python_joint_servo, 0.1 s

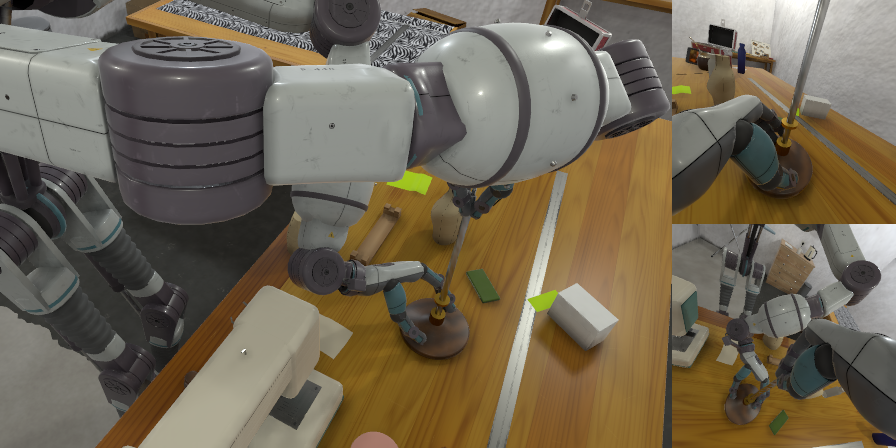R joints 108 15 -105 57 136 -93 -109, 741 -8 1112, 1 -2 -100, -85 53 -2, 0, tips 21 49 152, 29 60 153, 5 70 155. L joints 90 12 -130 91 16 -86 -172, 732 -9 818, 68 -26 -69, -48 -86 -15, 64, tips 20 -16 153, 30 -100 155, 6 -101 154. Torso joints 546. Base. Camera 657 -584 1602, -14 70 -70, 97 23 3
right.servo_j([1.879, 0.265, -1.839, 0.999, 2.374, -1.627, -1.898])
right.gripper.move(0.000)
right.move_thumb(0.021, 0.049, 0.152)
right.move_index(0.029, 0.060, 0.153)
right.move_middle(0.005, 0.070, 0.155)
left.servo_j([1.571, 0.209, -2.272, 1.594, 0.288, -1.505, -3.002])
left.gripper.move(0.064)
left.move_thumb(0.020, -0.016, 0.153)
left.move_index(0.030, -0.100, 0.155)
left.move_middle(0.006, -0.101, 0.154)
torso.move(0.546)
base.move(0.000, 0.000, 0.000)

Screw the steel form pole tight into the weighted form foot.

right.servo_j([1.917, 0.399, -1.866, 1.188, 2.423, -1.289, -1.499])
right.move_thumb(0.023, 0.067, 0.146)
right.move_index(0.029, 0.051, 0.149)
right.move_middle(0.006, 0.060, 0.151)
left.servo_j([1.572, 0.211, -2.272, 1.587, 0.287, -1.500, -3.002])
left.gripper.move(0.062)
left.move_thumb(0.019, -0.019, 0.152)
left.move_middle(0.005, -0.102, 0.155)
torso.move(0.544)
